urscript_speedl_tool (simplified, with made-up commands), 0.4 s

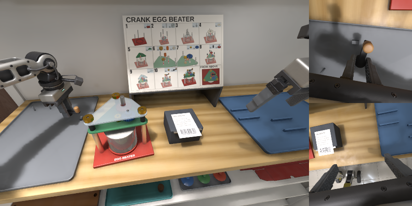R 293 194 255, -7 94 33, 98 0 20, 110. L -356 355 407, 0 100 0, 2 0 -100, 23. Base. Camera 421, 0 60 80, 100 0 0

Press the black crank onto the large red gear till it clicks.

right: speedl(in_tool([0.000, 0.000, 0.000, 0.00, 0.00, 0.00]), a=5)
right: rq_move(0)
left: speedl(in_tool([0.161, 0.075, -0.140, 0.01, -0.01, -0.23]), a=5)
left: rq_move(255)
set_base([0.000, 0.000, 0.000])
